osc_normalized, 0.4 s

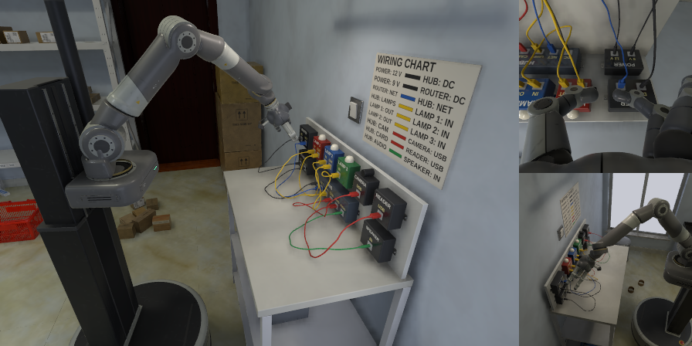R 712 368 229, 54 13 -83, -17 98 4, 22, tips 0 -24 158, 30 124 157, 0 22 160, -30 125 157. Camera 507 -860 671, 4 89 -45, 100 -4 -1

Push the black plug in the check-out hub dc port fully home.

[0.151, -0.489, -0.050, 0.009, -0.056, 0.005, 0.71, 0.000, 0.000, 0.000, 0.000, 0.000, 0.000, 0.000, 0.000, 0.000, 0.000, 0.000, 0.000]
